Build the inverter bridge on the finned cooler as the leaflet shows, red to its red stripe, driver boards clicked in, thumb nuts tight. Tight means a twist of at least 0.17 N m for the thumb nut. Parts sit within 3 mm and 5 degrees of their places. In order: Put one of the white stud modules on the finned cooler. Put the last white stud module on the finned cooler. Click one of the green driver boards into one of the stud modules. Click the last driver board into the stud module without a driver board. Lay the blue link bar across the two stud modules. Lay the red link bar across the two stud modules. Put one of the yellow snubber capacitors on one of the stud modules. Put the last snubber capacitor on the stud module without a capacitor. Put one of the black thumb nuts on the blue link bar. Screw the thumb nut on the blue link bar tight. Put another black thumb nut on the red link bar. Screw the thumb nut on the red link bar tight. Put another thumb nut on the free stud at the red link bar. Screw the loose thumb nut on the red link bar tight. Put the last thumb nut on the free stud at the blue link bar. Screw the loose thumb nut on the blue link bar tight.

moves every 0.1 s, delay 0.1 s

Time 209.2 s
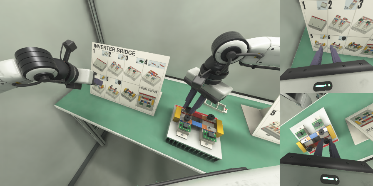C548 R552592310500600500458500591022e621521279 L446581343509577564599500486032e377540260

R500500500500551500500e499497500
R500500501500551500500
R499500501500551500500
R500500501500551500500e501497499
R500500501500550500500
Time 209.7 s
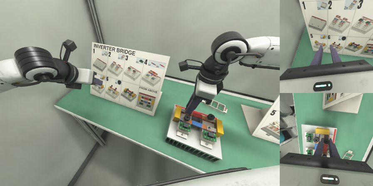C548 R552592310500600500552500586022e620521279 L446581343509577564599500486032e377540260

R500500501500551500500
R500500501500551500500
R500500501500551500500e500496499
R500500501500551500500
R500500501500551500500
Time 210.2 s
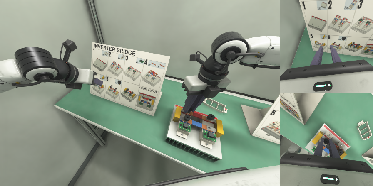C548 R552592310500600500600500505022e620519279 L446581343509577564599500486032e378540260

R500500501501550500500
R500500501501550500500e500496499
R500500501500551500500
R501500501500551500500
R501500501500551500500
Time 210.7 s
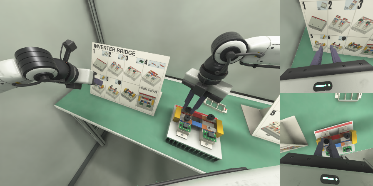C548 R552592310500600500561500420022e620518279 L446581343509577564599500486032e378540260

R501500501500551500500e499496499
R501500501500547500514
R501500501500529500509
R501500501500510500500
hold
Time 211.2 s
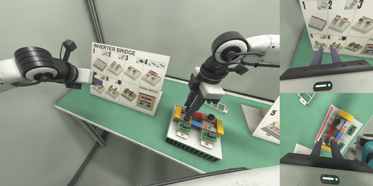C548 R552592310500600500490500400036e620517278 L446581343509577564599500486032e377540260

hold
hold
R500500500500496500500
R500500500500478500500
R500500500500459500500
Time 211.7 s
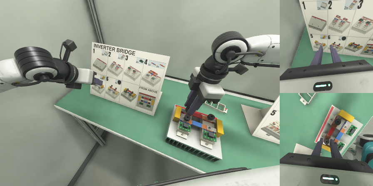C548 R552592310500600500497500400031e620517278 L446581343509577564599500486032e377540260

R500500500501451500500e500500500
R500500500501450500500
R500500499500450500500
R500501499500450500500
R500500500500449500500e500501500
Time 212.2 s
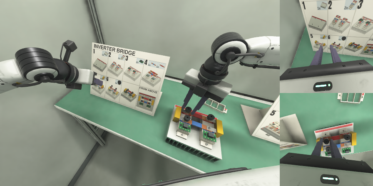C548 R552592310500600500579500438031e620519279 L446582343509577564599500486032e377540260

R500500500500449500500
R500500500500450500500
R500500500500450500500
R500500500500449500500e500500500
R500500500500449500500
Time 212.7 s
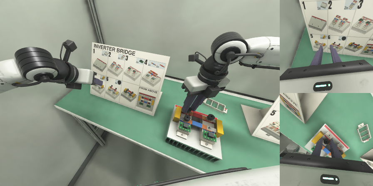C548 R552592310500600500595500530031e620520279 L446581343509577564599500486032e377540260

R500500500500450500500
R500500500500450500500
R500500500500450500500e500500500
R500500501500450500500
R500500500500449500500
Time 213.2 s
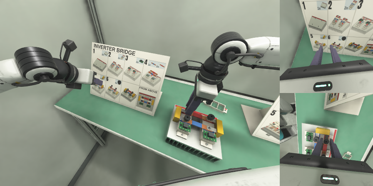C548 R552592310500600500529500596031e620521279 L446581343509577564599500486032e377540260

R500500500500449500500e502502499
R500500500500450500500
R500500500500450500500
R500500500499449500500e499500501
R500500500499449500500
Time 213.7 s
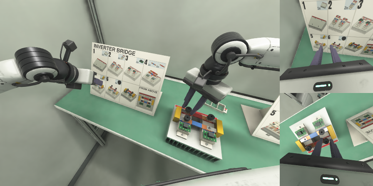C548 R552592310500600500437500578031e621522279 L446581343509577564599500486032e377540260

R500500500500450500500
R500500500500450500500
R500500500500450500500e500499500
R500500500500453500481
R500500500500470500500
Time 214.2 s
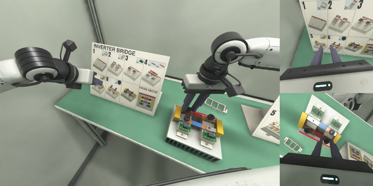C548 R552592310500600500400500493031e621523279 L446581343509577564599500486032e377540260

R500500500500488500500
hold
hold
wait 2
R500500500500522500500
R500500500500544500500
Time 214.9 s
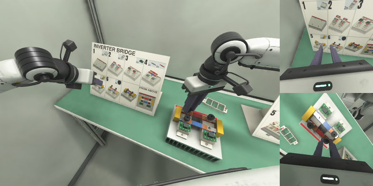C548 R552592310500600500403500475024e621523279 L446581343509577564599500486032e377540260

R500500500500550500500e500496499
R500500500500550500500
R500500500500551500500
R500500500500551500500
R500500500500551500500e500496499
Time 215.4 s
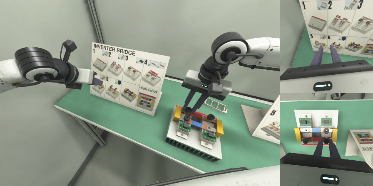C548 R552592310500600500421500561024e621522279 L446581343509577564599500486032e377540260

R500500500500551500500
R500500500500550500500
R499500500500550500500
R499500501500551500500
R499500501500551500500e498496501
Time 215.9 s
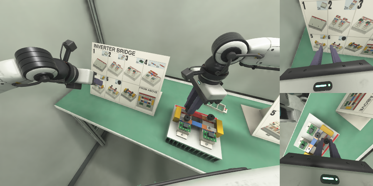C548 R552592310500600500506500600024e621521279 L446581343509577564599500486032e377540260

R500500501500551500500
R500500501500551500500
R500500501500551500500e499496500
R500500501500551500500
R500500501500551500500
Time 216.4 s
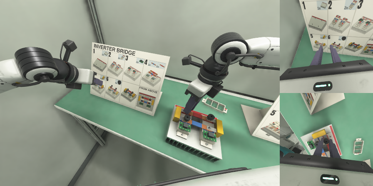C548 R552592310500600500586500551024e621520279 L446581343509577564599500486032e377540260

R500500501500550500500
R500500501500550500500e500496499
R500500501500551500500
R500500501500551500500
R501500501500551500500
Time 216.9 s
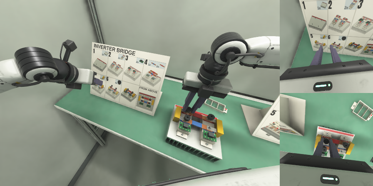C548 R552592310500600500591500458024e620519279 L446581343509577564599500486032e378540260

R501500501500551500500e500496499
R501500501500551500500
R501500501500551500500
R501500501500547500515
R501500501500529500507
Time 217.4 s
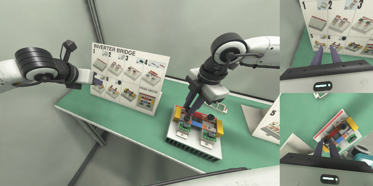C548 R552592310500600500516500401024e620518279 L446581343509577564599500486032e378540260

R501500501500510500500
hold
R500500500500496500500
R500500499500478500500e500497499
R500500499500459500500
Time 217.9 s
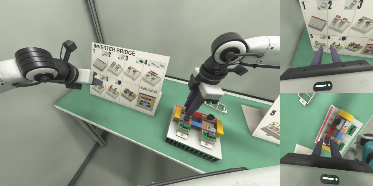C548 R552592310500600500492500400031e620518279 L446581343509577564599500486032e377540260

R500500500500451500500
R500500500500450500500
R500500500500450500500
R500500500501449500500e501500499
R500500500501449500500
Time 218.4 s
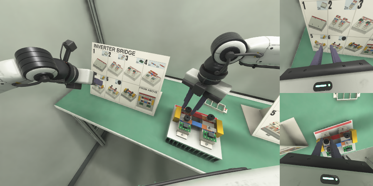C548 R552592310500600499572500430031e620519279 L446581343509577564599500486032e377540260

R500500500500450500500
R500500500500450500500
R500500501500450500500e500501500
R500500500500449500500
R500500500500449500500
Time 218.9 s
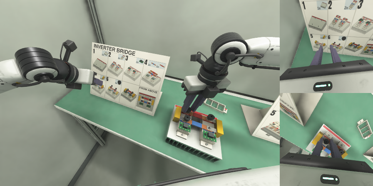C548 R552592310500600500598500520031e620520279 L446581343509577564599500486032e377540260

R500500500500450500500e501502500
R500500500500450500500
R500500500500450500500
R500500500500450500500e500500500
R500500500500449500500
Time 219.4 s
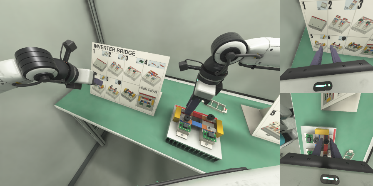C548 R552592310500600500539500592031e621521279 L446581343509577564599500486032e378540260

R500500500500449500500
R500500499500450500500
R500500500500450500500e499498500
R500500500500449500500
R500500500500449500500
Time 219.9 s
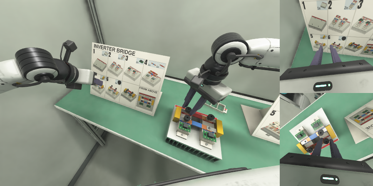C548 R552592310500600500446500584031e621522279 L446582343509577564599500486032e377540260

R501501500500450499500
R500500500500450500500
R500500500500450500500e498500501
R500500500500453500482
R500499500500470500500
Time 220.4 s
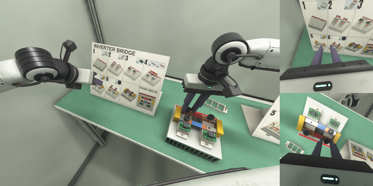C548 R552592310500600500400500503031e621523279 L446581343509577564599500486032e377540260

R500500500500488499500
hold
R500500500500500500500
hold
hold
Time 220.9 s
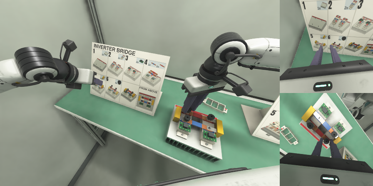C548 R552592310500600500403500475031e621523279 L446581343509577564599500486032e378540260

hold
hold
hold
R500500500500522500500
R500500500500543500500
R500500500500550500500e499496500
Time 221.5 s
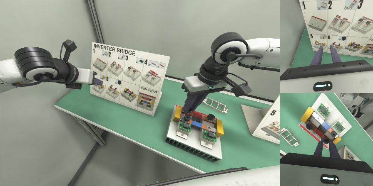C548 R552592310500600500401500489023e621523279 L446581343509577564599500486032e378540260

R500500500500551500500
R500500500500551500500
R500500500500550500500
R500500500500550500500e500496499
R500500500500551500500
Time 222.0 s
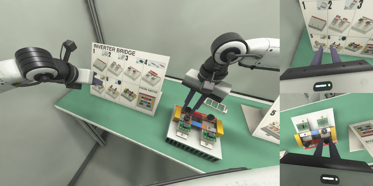C548 R552592310500600500434500575023e621522279 L446581343509577564599500486032e377540260

R500500500500551500500
R500500501500550500500
R500500501500551500500e501497499
R500500501500551500500
R500500501500550500500
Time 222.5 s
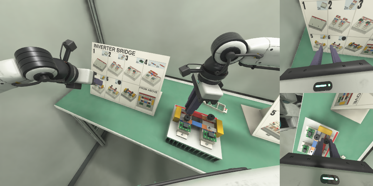C548 R552592310500600500525500597023e621521279 L446581343509577564599500486032e377540260

R500500501500551500500e499497500
R500500501500551500500
R500500501501551500500
R500500501501551500500
R500500501500550500500e500496499
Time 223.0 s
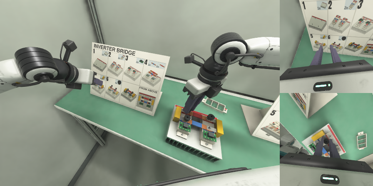C548 R552592310500600500594500533023e621520279 L446581343509577564599500486032e377540260

R500500501500550500500
R500500501500551500500
R500500501500551500500
R500500501500551500500e499496500
R500500501500551500500
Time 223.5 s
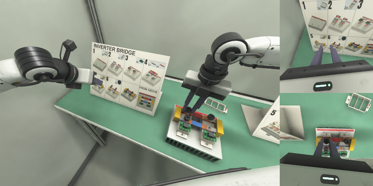C548 R552592310500600500581500441023e620519279 L446581343509577564599500486032e377540260

R501500501500550500500
R501500501500550500500
R501500501500547499514e499495500
R501500501500530499508
hold
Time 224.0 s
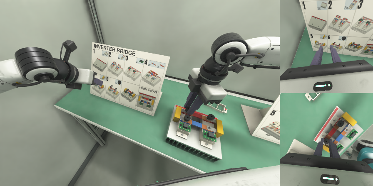C548 R552592310500600500499500400023e620518278 L446581343509577564599500486032e377540260

hold
R500500500
hold
R500500499500496500500
R500500500500478500500
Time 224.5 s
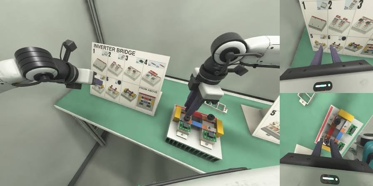C548 R552592310500600500490500400031e620517279 L446581343509577564599500486032e378540260

R500500500500460500500
R500500500500451500500
R500500500500449500500e500501500
R500500500500450500500
R500500500500450500500
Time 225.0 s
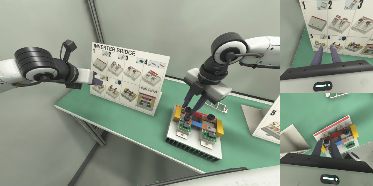C548 R552592310500600500558500418031e620518279 L446581343509577564599500486032e377540260

R500500500500449500500e501501500
R500500500500449500500
R500500500500450500500
R500500500500450500500
R500500500500450500500e501500499
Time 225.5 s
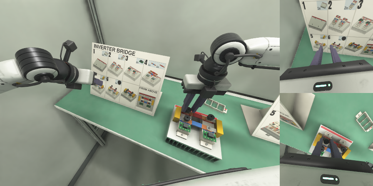C548 R552592310500600500600500501031e620520279 L446582343509577564599500486032e378540260

R500500500500449500500
R500500500500449500500
R500500500500450500500
R500500500500450500500e500500500
R500500500500449500500
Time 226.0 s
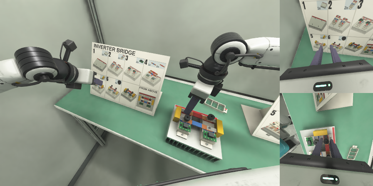C548 R552592310500600500555500583031e620521279 L446581343509577564599500486032e377540260

R500500500500449500500
R500500500499450500500
R500500500499450500500e501501500
R500500500500450500500
R500500500500450500500
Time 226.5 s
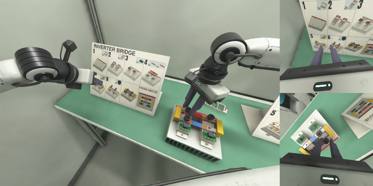C548 R552592310500600500462500593031e621522279 L446581343509577564599500486032e377540260

R500500500500449500500e500500500
R500500500500449500500
R500500500500450500500
R501500500500450500500
R500500500500453500482e500500500
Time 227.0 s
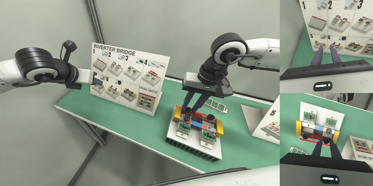C548 R552592310500600500402500521031e621523279 L446582343509577564599500486032e377540260

R500500500500470500500
R500500500500488500500
R500500500
hold
hold
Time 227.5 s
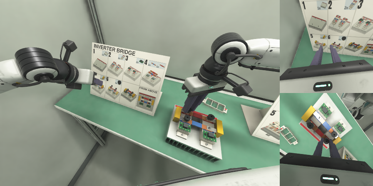C548 R552592310500600500403500475024e621523279 L446581343509577564599500486032e377540260

hold
hold
R500500500500522499500
R500500500500544499500
R500500500500551500500e500496499
R500500500500551500500
